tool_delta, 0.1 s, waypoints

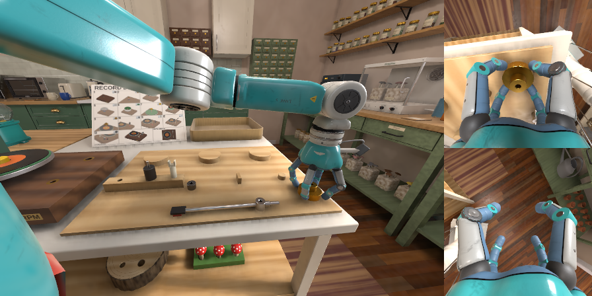R 533 -55 -66, 40 87 28, 36 13 -92, 76, tips 0 -45 123, 44 0 123, 0 44 123, -45 0 123. L 223 242 302, 0 100 -1, 69 -1 -72, 51, tips 0 32 123, 32 0 123, 0 -32 123, -32 0 123. Base. Head 40 23. Camera 267, 0 39 92, 100 0 0

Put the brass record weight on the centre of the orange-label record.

R500500501501499500499t500500500i500500500m500500500r500500500 L500500500501501499482t500490498i487500497m500514497r514500497 B500500499 E495500
